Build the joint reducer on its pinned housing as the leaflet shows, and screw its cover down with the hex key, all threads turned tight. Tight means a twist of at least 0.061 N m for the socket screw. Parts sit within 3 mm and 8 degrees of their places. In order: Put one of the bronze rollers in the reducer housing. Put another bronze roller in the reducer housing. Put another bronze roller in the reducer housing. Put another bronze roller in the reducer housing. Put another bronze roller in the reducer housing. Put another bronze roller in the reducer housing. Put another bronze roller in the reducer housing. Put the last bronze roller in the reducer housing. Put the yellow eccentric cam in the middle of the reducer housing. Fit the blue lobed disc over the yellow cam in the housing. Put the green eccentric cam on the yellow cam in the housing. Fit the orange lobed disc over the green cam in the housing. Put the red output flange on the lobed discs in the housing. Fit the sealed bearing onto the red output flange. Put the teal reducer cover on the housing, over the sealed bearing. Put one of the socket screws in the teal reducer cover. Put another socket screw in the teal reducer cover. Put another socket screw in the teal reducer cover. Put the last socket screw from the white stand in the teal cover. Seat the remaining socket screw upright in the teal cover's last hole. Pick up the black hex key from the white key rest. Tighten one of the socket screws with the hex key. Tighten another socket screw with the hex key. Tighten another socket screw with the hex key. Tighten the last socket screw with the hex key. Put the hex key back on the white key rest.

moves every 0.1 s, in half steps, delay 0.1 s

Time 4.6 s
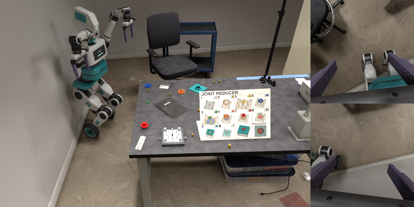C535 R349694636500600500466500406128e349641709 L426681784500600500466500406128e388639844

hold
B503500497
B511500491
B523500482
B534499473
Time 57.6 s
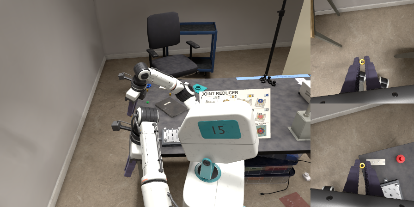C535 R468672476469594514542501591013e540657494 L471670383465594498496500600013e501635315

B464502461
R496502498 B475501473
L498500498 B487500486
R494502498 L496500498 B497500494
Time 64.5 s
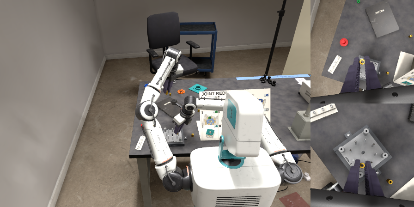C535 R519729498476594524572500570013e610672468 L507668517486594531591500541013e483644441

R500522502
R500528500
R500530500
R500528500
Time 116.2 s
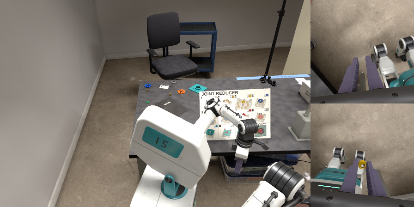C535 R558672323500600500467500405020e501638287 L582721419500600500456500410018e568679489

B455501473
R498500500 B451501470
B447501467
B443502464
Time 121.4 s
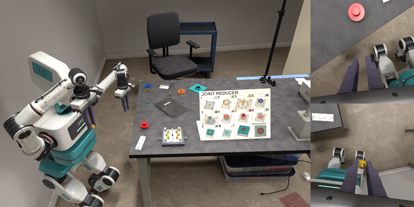C535 R417672454500600500470500405020e360637416 L438721551500600499459499409018e423679620

B499500518
B500501508
R500500500 L500500498500502500500 B507500509
L500500498 B521500522
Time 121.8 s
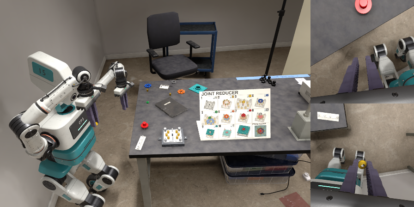C535 R419672456500600500474500404020e365638416 L437721554500600499462500407018e419679622

B537501538
B548502550
R504502502 L502502502 B553503555
B551503553
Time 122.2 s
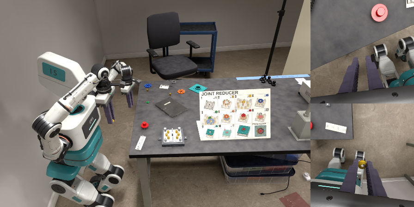C535 R445672463500600500487500401020e397638416 L450721562500600500475500403018e421679628

B542502544
B529501531
B513500515
R496498498 L498498498
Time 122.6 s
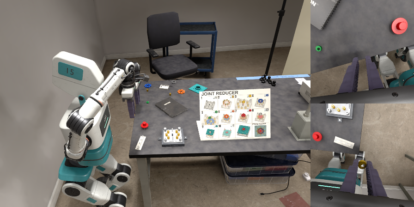C535 R464672471499600500497500400020e420638419 L458721570500600499485499401018e423679632

R496498498502500498500
L500500500
hold
hold
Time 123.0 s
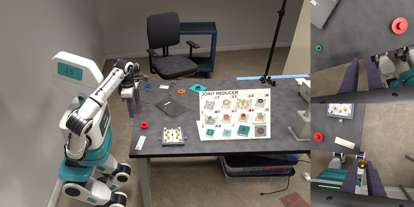C535 R463672470500600500497500400020e419638418 L457721569500600500485500401018e422679632

hold
L513504511500500500512
L528508526500498500500
L549512549500496500500
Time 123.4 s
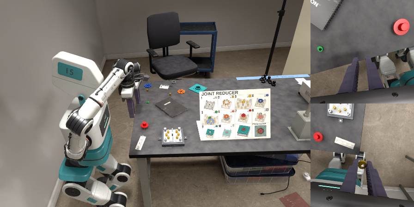C535 R463672470500600500497500400020e419638418 L460722572500600499486500401018e422680632

L567516566500496500500
L579520577500496500500
L586522582502494498500
L586524582502494498500
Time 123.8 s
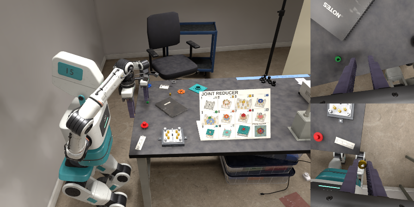C535 R463672470500600500497500400020e419638418 L477726588499600499489499401030e423685634

L588522582502494498500e516500493
L588522584502494498500
L588522584502496498500
L588522584502496498500
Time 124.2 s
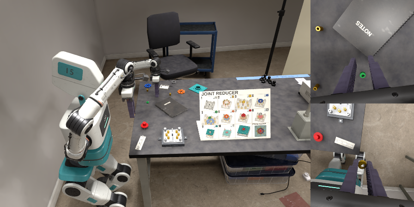C535 R463672470500600500497500400020e419638418 L495731607499600499493498400030e428686631

L588522582504494498500
L581522577504494498500
L571522565
L551518545502498496500
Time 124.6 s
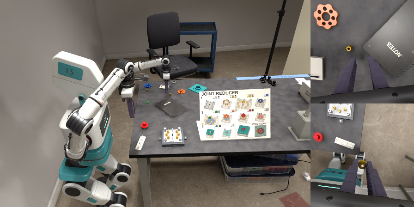C535 R463672470500600500497500400020e419638418 L512736624498600499497499400030e440686623

L530512526
L515504511
hold
L502500500
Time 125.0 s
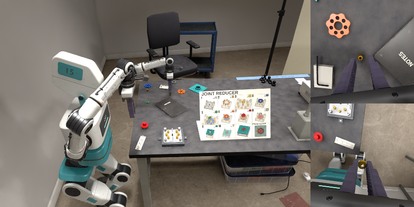C535 R463672470500600500497500400020e419638418 L516738627500600499498499400030e443686620

hold
hold
L500504502500498500500
L500510504
L500518506
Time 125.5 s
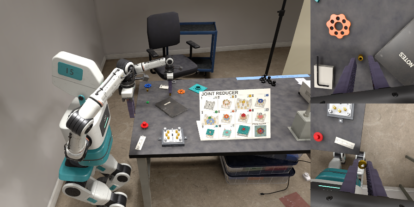C535 R463672470500600500497500400020e419638418 L516738628500600500498500400030e443687621

L500524506e492502505
L500526504
L498524502
L500518500
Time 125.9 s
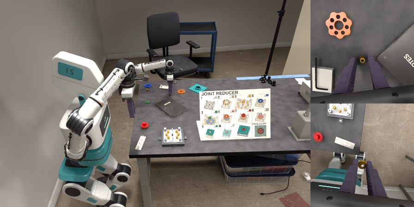C535 R463672470500600500497500400020e419638418 L516743629500600500499500400030e442688622

L500510500
hold
hold
L500500500500500500470
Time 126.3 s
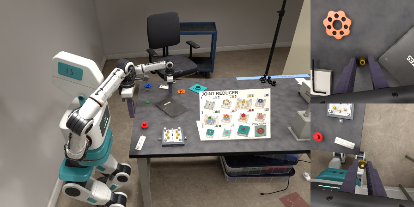C535 R463672470500600500497500400020e419638418 L516745629500600500499500400030e442689622

hold
L500502500
hold
hold
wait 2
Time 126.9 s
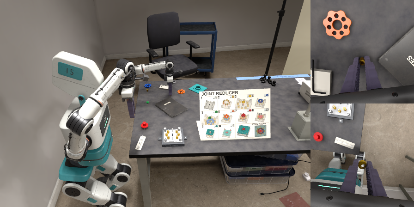C535 R463672470500600500497500400020e419638418 L516746629500600500499500400013e442689622

hold
L500486500
L500472500
L500450498
L500434496
L499434480
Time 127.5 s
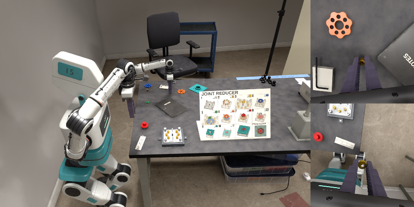C535 R463672470500600500497500400020e419638418 L516737628500600499499499400013e443685620

L499446460
L499468428
L497488400e498488496
L496500384e503488492
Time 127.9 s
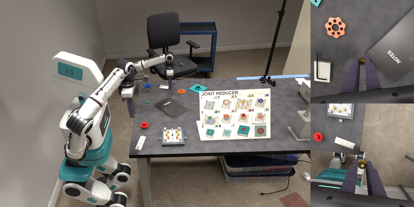C535 R463672470500600500497500400020e419638418 L516728616500600500499500400013e444681618

L496504378e511492485
L497504374e518492477
L497504374e526492468
L497502376e529490460
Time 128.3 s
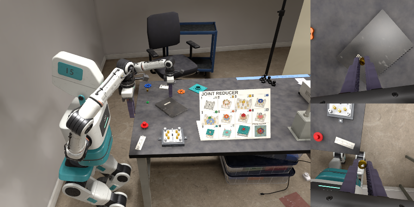C535 R463672470500600500497500400020e419637418 L516728589500600501499501400013e448679613

L497502376e531490454
L497502376500500500500e532488446
L495500376e534488438
L495500376e531490434
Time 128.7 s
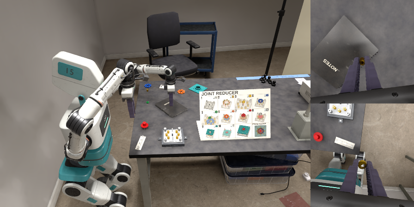C535 R463672470500600500497500400020e419638418 L515729562500600501499501400013e455676600

L497500376e531492426
L497500376e528492418
L498500378e524494412
L498502386e518498415
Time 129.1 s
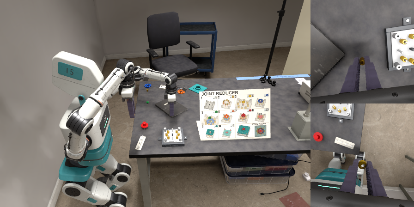C535 R463672470500600500497500400020e419638418 L514729534500600501499501400013e462674582

L497502398e513500421
L499504426e506502441
L499504456
L501502482
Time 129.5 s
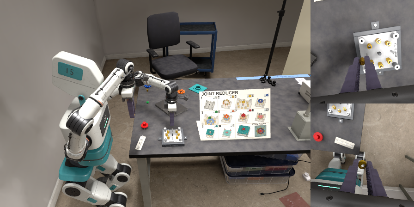C535 R463672470500600500497500400020e419638418 L514729514500600501499501400013e464675568

hold
L500500500
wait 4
L500502502
L500504502
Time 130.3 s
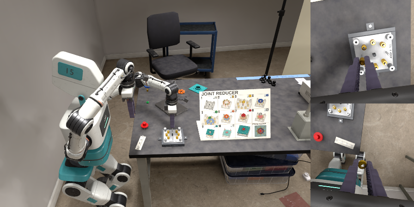C535 R463672470500600500497500400020e419638418 L514729513500600500499500400013e464675567

L498508502
L498514502
L500520502
L500526500
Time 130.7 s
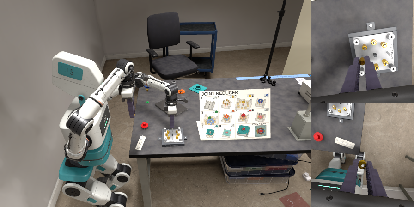C535 R463672470500600500497500400020e419638418 L514732513500600500499500400013e464676569

L500530500
L500528500
L500518500498500500500
L500512500498500500510
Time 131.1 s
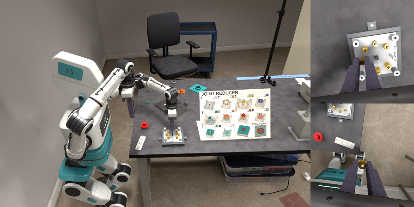C535 R463672470500600500497500400020e419638418 L514738513500600500499500400013e465679570

L500506500500500500505
L500502500
hold
L500500500
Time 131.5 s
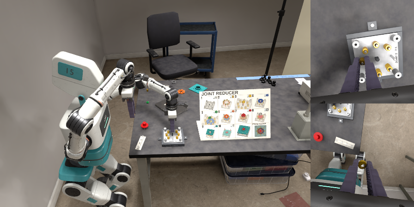C535 R463672470500600500497500400020e419638418 L514739513500600500499500400013e465679570

hold
hold
hold
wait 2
L500488500
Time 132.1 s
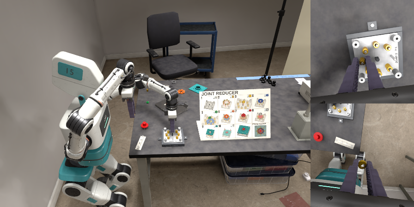C535 R463672470500600500497500400020e419638418 L514739513500600500499500400018e465679570

L498474502
L495464514500496500500
L490460535500490500512e486474531
L480470566500482500500e480476566
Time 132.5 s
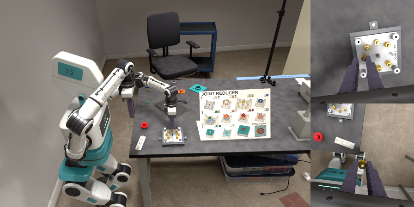C535 R463672470500600500497500400020e419638418 L513732517500600500502500400018e464675573

L470486590500476500500e476486592
L465498607500472502500e467496607
L464502615500468502500e459500607
L462504617500466502500e451506606
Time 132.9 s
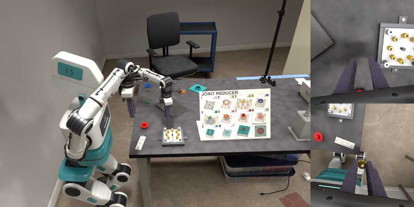C535 R463672470500600500497501400020e419638418 L505730539501600500523500403030e456674596

L462502617500468502500e445510598
L462504619500468502500e440514590
L462502619502466502500e438518583
L462500617502468502500e435520575
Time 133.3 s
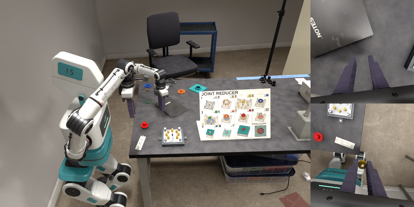C535 R463672470500600500497500400020e419638418 L497731565501600499547499412030e443677617

L462500617500468502500e431524569
L462502617500468502500e430528561
L462500617502468502500e431530553
L462500617502468502500e431532547
